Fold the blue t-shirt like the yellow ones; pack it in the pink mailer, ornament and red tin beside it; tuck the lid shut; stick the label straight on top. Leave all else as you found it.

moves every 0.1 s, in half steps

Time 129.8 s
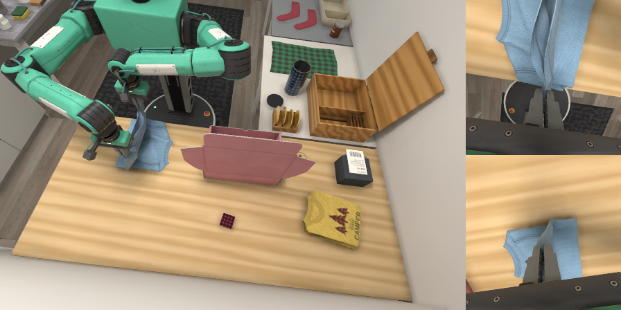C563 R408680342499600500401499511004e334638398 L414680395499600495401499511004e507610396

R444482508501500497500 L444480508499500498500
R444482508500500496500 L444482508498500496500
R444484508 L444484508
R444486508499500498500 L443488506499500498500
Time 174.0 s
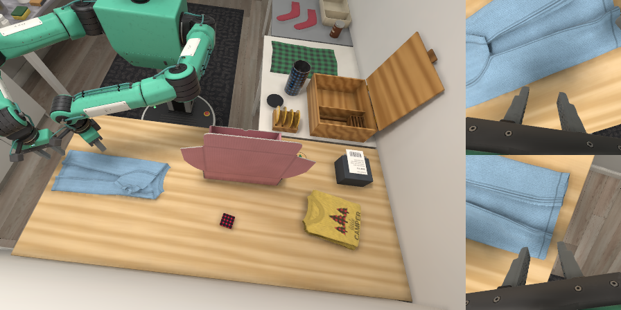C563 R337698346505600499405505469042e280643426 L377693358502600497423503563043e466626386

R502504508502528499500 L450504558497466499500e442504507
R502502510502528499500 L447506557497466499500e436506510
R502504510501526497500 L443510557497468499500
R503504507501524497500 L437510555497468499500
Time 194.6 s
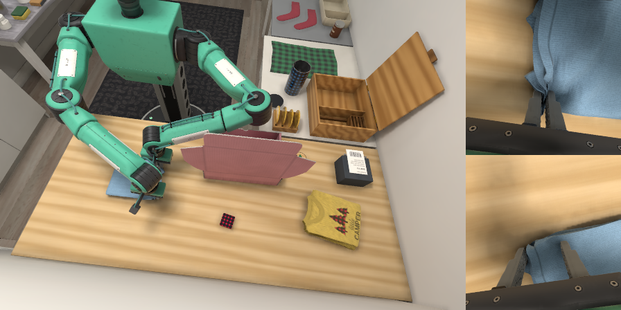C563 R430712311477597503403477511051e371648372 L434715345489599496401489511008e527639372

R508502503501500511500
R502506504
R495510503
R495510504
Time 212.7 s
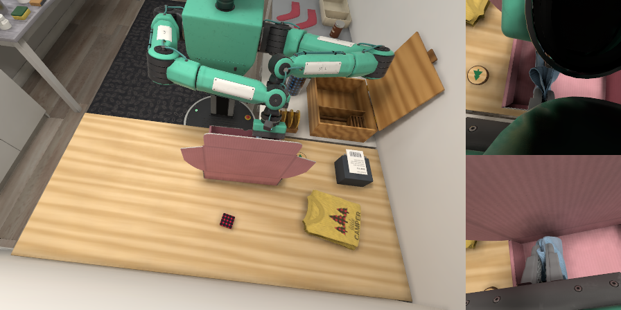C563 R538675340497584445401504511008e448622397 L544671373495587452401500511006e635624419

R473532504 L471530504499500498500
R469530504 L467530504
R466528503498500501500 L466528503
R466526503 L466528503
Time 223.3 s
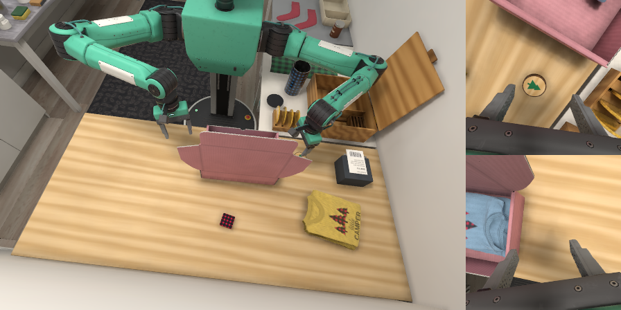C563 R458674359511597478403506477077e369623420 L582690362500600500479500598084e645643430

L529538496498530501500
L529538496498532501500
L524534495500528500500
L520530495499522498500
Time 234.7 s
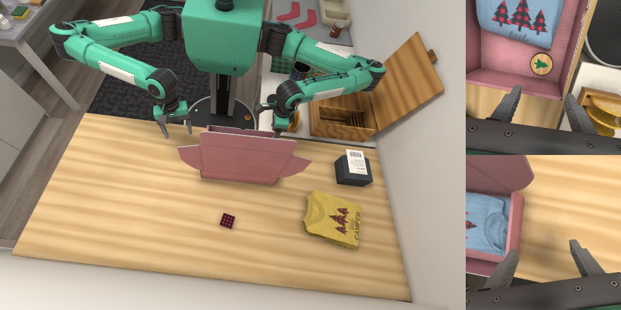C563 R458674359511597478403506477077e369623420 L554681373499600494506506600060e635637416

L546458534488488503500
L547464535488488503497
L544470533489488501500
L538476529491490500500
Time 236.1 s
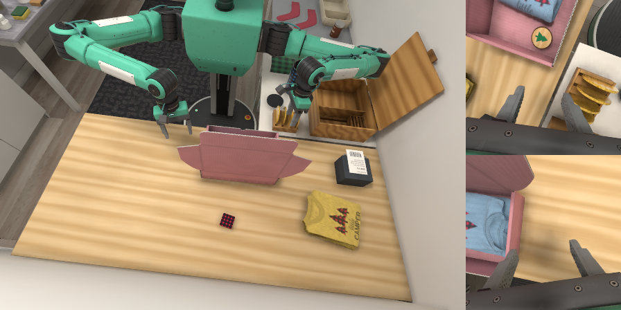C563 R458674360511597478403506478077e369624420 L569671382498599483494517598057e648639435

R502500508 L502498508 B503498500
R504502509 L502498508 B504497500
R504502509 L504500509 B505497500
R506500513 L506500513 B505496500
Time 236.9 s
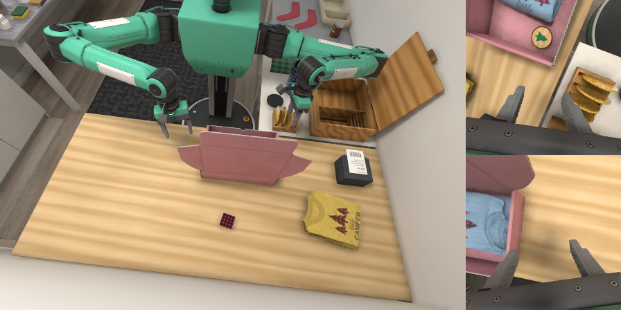C563 R459674360511597478403506477077e367623415 L569671382498599483494517598057e647640437

R511500519 L512500521 B510494499
R515500522 L515500522 B511493499
R517500523 L516500521 B511492500
R515500524 L515498524 B511492500
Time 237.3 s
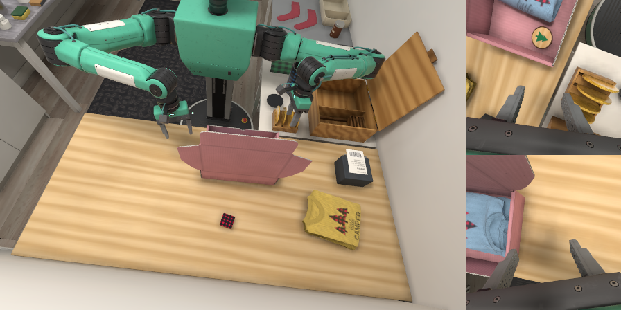C563 R458674360511597477403506478077e365622410 L569672382498599483494517598057e645642438

R516500526 L516498526 B512491500
R519500527 L518498525 B513491500
R521500526 L520500524 B513491500
R521502526 L519500527 B513491499
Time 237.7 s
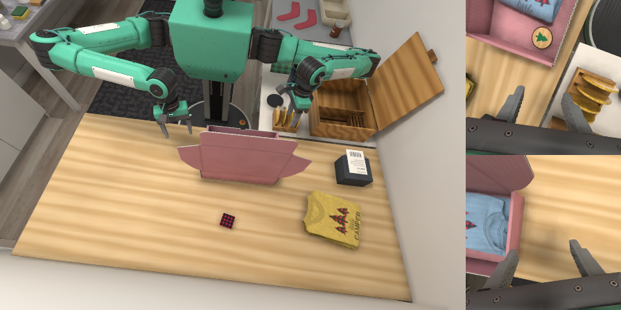C563 R458674360511597477403506478077e362621404 L569671382498599483494517598057e643644440

R520500528 L520498528 B514490499
R520500528 L520498528 B514490500
R519502527 L519498527 B514491500
R522502528 L520498528 B514491500
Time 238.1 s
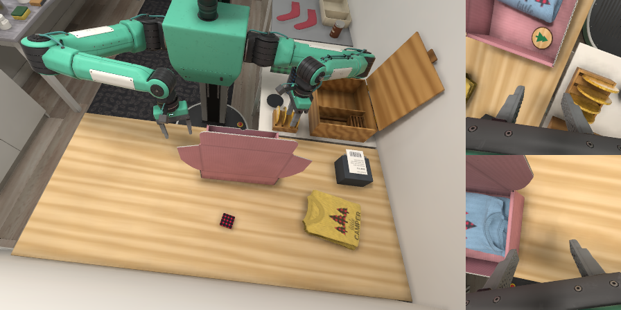C563 R458674360511597477403506478077e360619397 L569671382498599483494517598057e640647443

R522500528e532488483 L522500528 B514490500
R520500528 L520500528 B514490500
R518500529 L518498529 B514490499
R519500527 L519498527 B513491499
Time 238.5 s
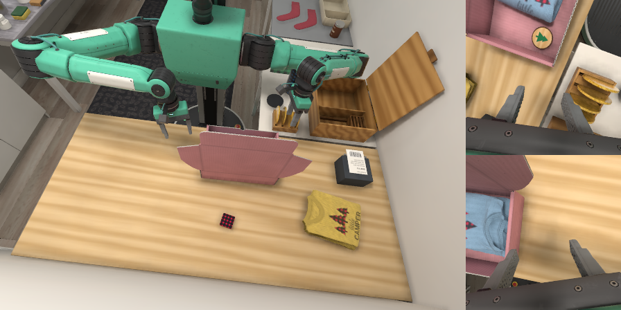C563 R458674360511597477403506478077e359617390 L569671382498599483494517598057e636650446

R521500526 L520500524499500498500e502520537 B513491500
R519500527 L519500527e500522533 B513491500
R518500525 L518498525 B512491500
R519500522 L519498522 B510491500
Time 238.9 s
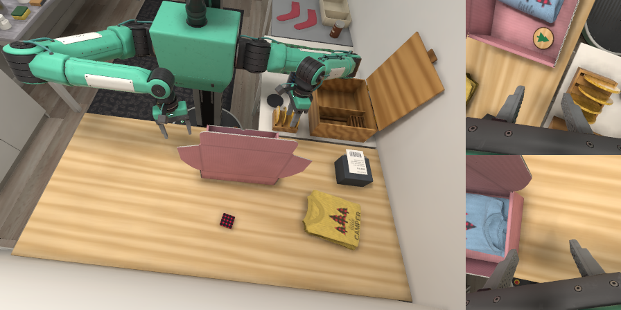C563 R458674359511597477403506478077e359615382 L568671382499598482494517598057e632655449

R521502521 L520502519 B509492500
R519502518 L518502516 B509493499
R515502513 L517500514 B510494499
R514500511 L515500513 B510494500
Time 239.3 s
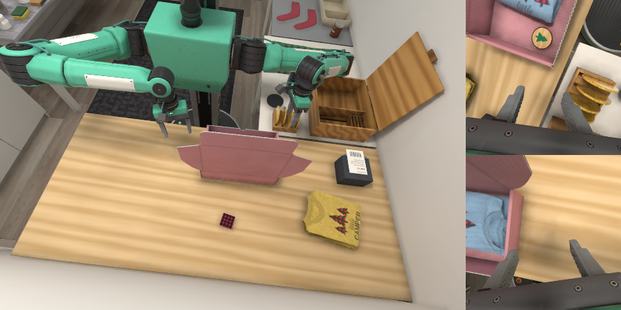C563 R458674360511597477403506478077e359614377 L569671382498598483494517598057e628657451

R513500514 L513500514 B510494500
R511498515 L511498515 B508495500
R507498515 L507496515 B507496500
R507498515 L506498513 B506496500
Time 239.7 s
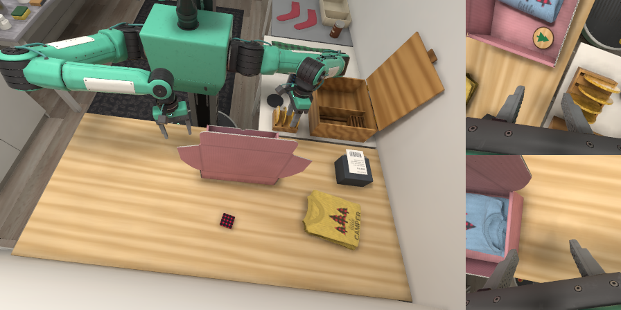C563 R458674359511597477403506478077e359613373 L569671381498599483494517598057e624659452

R508498512 L507498510 B505497500
R503498507 L504498509 B504498500
R503498505 L503498507 B503498500
hold
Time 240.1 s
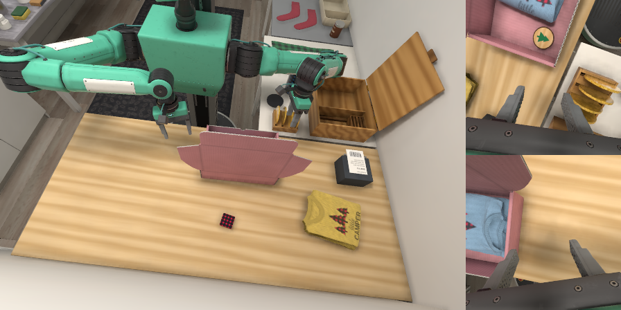C563 R458674359511597477403506478077e359613370 L569672381498599483494517598057e623661453

hold
R498498505
hold
L499498503
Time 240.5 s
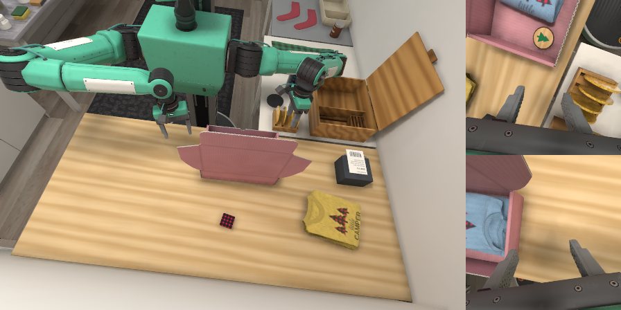C563 R458674360511597477403506478077e359613370 L569671381498599483494517598057e622661453

hold
hold
R491498500499496498500
R480500496500490496500
R469500490501484493500
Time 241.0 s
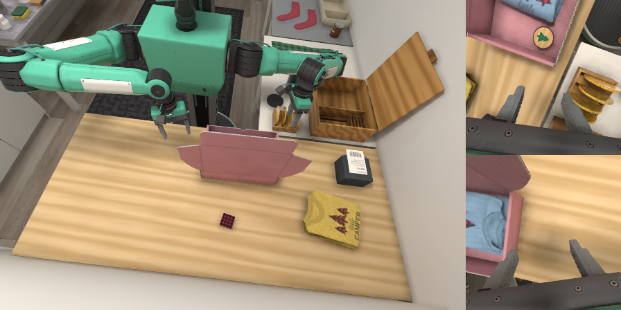C563 R456674359513597478404507475077e356614371 L569672381498599483494517598057e622661453

R462502485501480493500
R456502476498476492500
R453504471498472490500
R459506464498470490500
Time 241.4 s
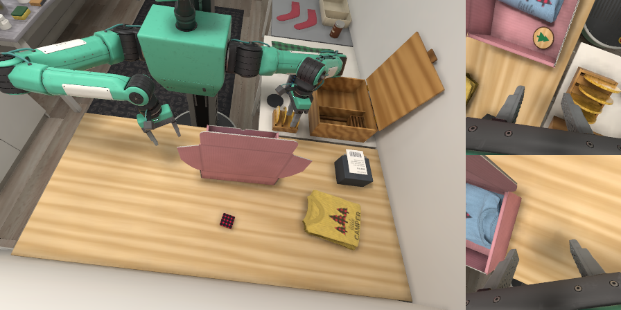C563 R447675354523595481410513458077e343623377 L569671381498599483494517598057e622661453

R467508458498470490500
R482508451497470488500
R492508449494470487500
R498510444492472488500
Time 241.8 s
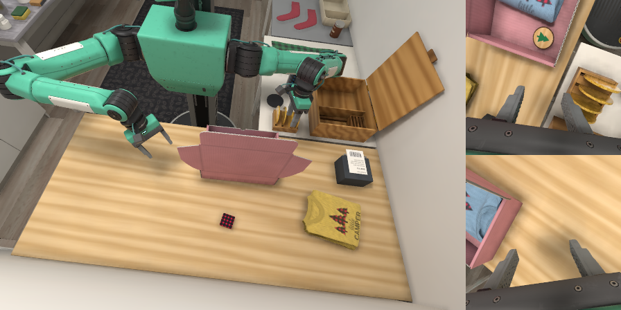C563 R443677343535593485423519438077e335632379 L569671381498599483494517598057e622661453

R500512438490472489500e497534495
R500512434488472488500e503534492
R501514431486472489500e505534491
R503518430486474489500
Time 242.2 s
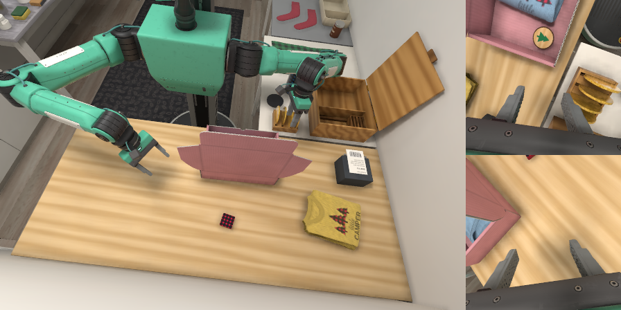C563 R443680328545588486440519422077e336640378 L569672381498599483494517598057e622660453

R508518428483476488500
R515520427482478491500
R523522430483480492500
R539522436483484492500
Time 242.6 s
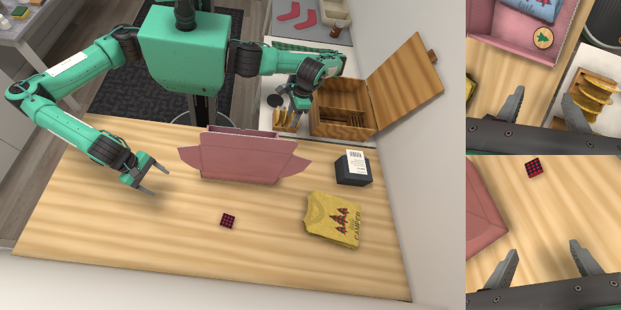C563 R446685312554583485456513411077e341648373 L569671381498599483494517598057e622661453

R551520443483488492500
R561516452484490494500
R566514456485492496500
R568516462487494495500
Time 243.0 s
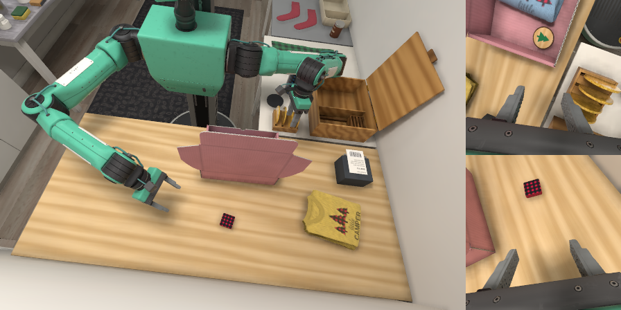C563 R459689301558579481464504407077e352653366 L569671381498599483494517598057e622661453

R569518468489496496500
R572520474494498496500e564510472
R571522478497498497500
R570524481
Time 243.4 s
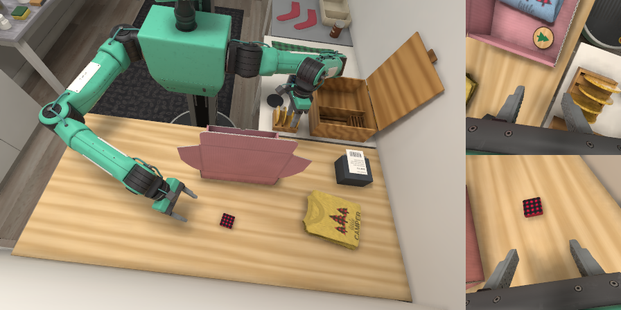C563 R475694294561577479467501406077e366656360 L569672381498599483494517598057e622661453

R571528483
R572528484
R569528488
R562526491
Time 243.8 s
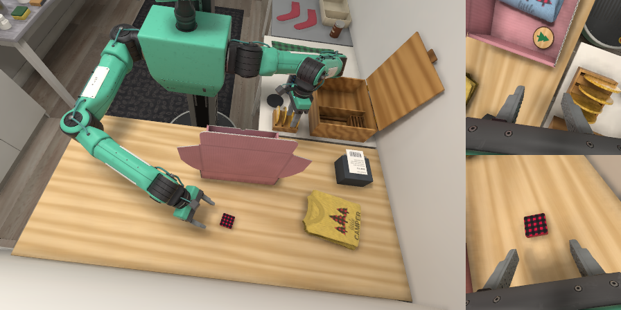C563 R490701290561577479467500406077e381659356 L569671381498599483494517598057e622661453

R553522495
R539514498
R526510499
R512504501
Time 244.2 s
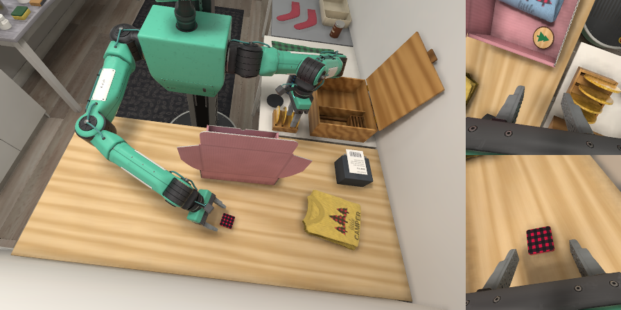C563 R500705288561577479467500406077e391661355 L569671381498599483494517598057e622661453

R503500501
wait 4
R499496503
hold
hold
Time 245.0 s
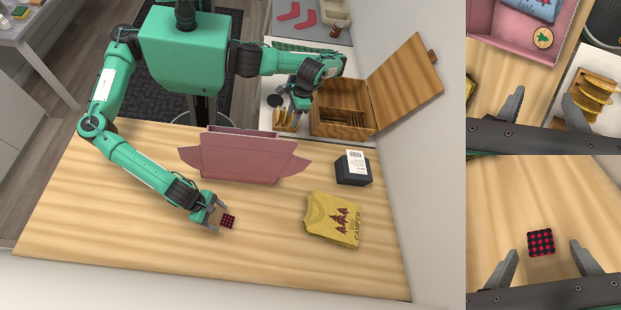C563 R500705288561576479467500406077e392661355 L569671381498599483494517598057e622661453

hold
R503500501
R507504501
R511508499500498500500
R515514500500498500497
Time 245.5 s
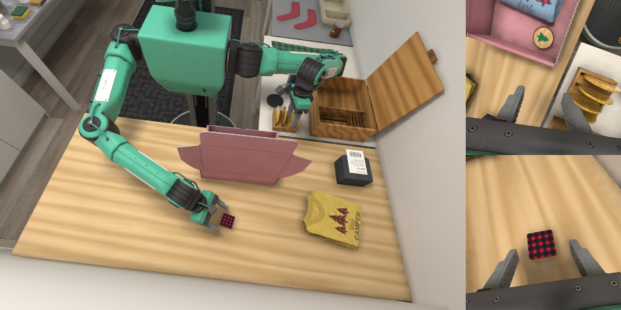C563 R502707288561577479467500406077e393662355 L569671381498599483494517598057e622661453

R517520499
R517524499
R513522499
R509520500
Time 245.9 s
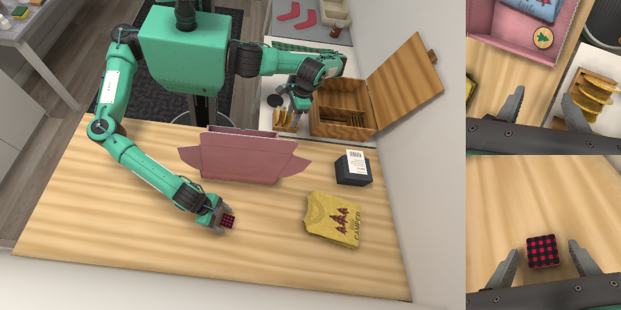C563 R506712287561577479468500405074e398665355 L569672381498599483494517598057e622661453

R504514500
R503510501
hold
R499500503500498500500
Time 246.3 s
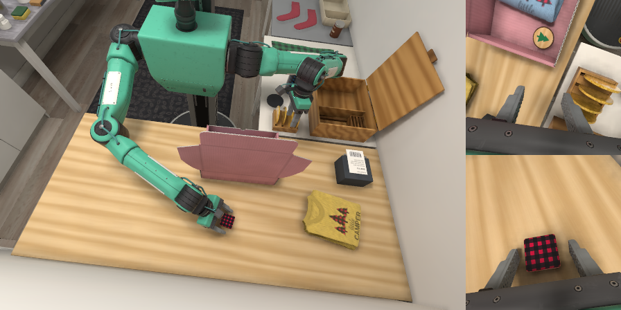C563 R507715287561577479467500405074e400667356 L569671381498599483494517598057e622661453

hold
hold
R499496503498500501495
hold
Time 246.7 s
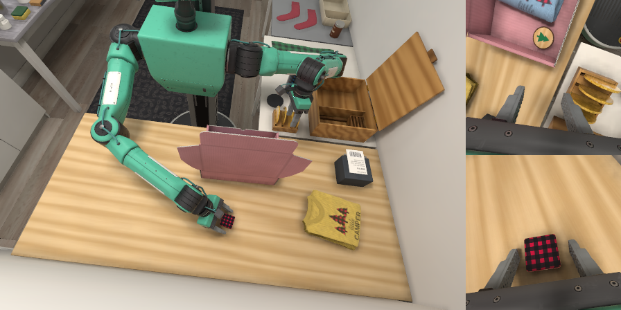C563 R507715287561577480468500405070e400667356 L569671381498599483494517598057e622661453

R498496501499500498495
R496498502
R496498502500500500495
R499498503
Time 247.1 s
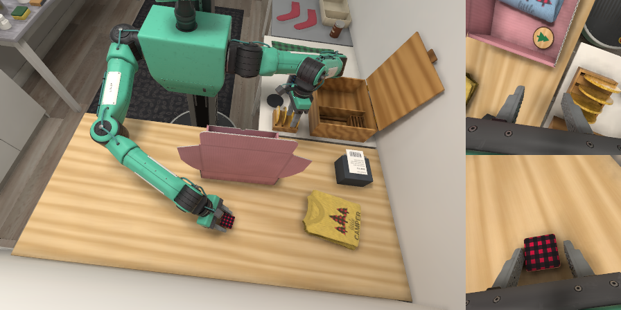C563 R507715287561576480468500405060e399667356 L569671381498599483494517598057e622661453

R499498503500500500495
R499498503
R499496503500500500495
R499496503
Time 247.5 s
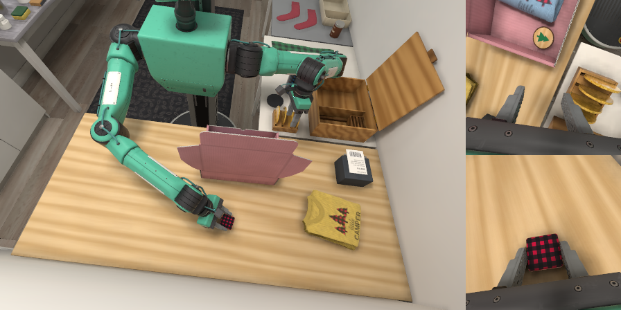C563 R507715287561577480468500405050e400667356 L569671381498599483494517598057e622661453

R499498503500500500495
hold
R498498501500500500495
hold
hold
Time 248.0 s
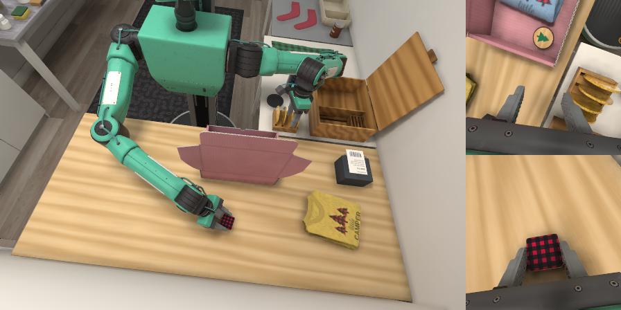C563 R507715287561577480468500405049e400667356 L569671381498599483494517598057e622661453

hold
R494486505
R487472506
R479456507
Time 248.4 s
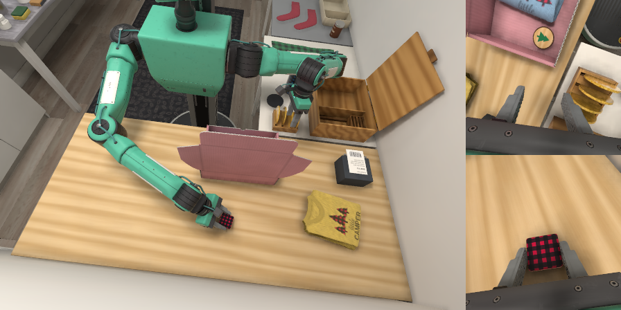C563 R505711287561577480468500405049e398665355 L569672381498599483494517598057e622661453

R469446510
R451444514
R433446518
R421456519
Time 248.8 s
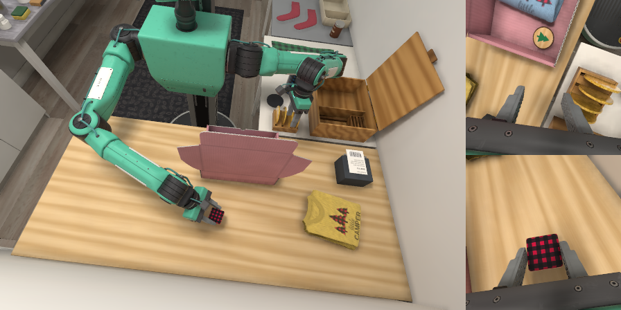C563 R494700290561577479468500405049e386659355 L569671381498599483494517598057e622661453

R416464519
R416470519
R414474520
R413476522
